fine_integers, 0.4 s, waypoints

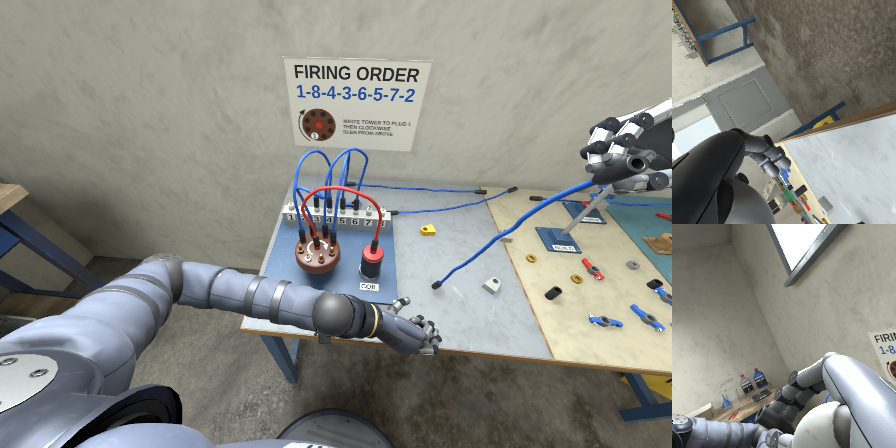R 390 -193 491, -58 77 -26, 65 64 42, 11, tips 15 33 124, 24 59 125, 6 59 125, -10 43 56, -22 42 51. L 387 -99 90, 77 -50 -39, 62 74 26, 65, tips 15 -7 124, 24 -87 126, 6 -87 125, -10 -40 66, -21 -39 60. Base. Camera 127 19 638, 65 16 -74, 24 -97 0
39029,-19311,49095,-4567,-18940,-9388,1098,1480,3320,12393,2376,5911,12516,597,5924,12479,-989,4338,5567,-2176,4177,5083,38678,-9886,8977,8257,17979,-1947,6543,1508,-658,12423,2387,-8705,12564,627,-8696,12513,-974,-4046,6608,-2124,-3894,5958,0,0,0

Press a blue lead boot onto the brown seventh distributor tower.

36233,-19782,48288,-4545,-18943,-9380,0,1705,5477,11552,2171,4739,12045,547,4952,12024,-1002,4366,5552,-2136,4177,5078,40205,-11157,7156,8261,17988,-1942,6519,1515,-667,12425,2385,-8725,12564,623,-8715,12515,-977,-4051,6624,-2105,-3895,5942,12,0,2
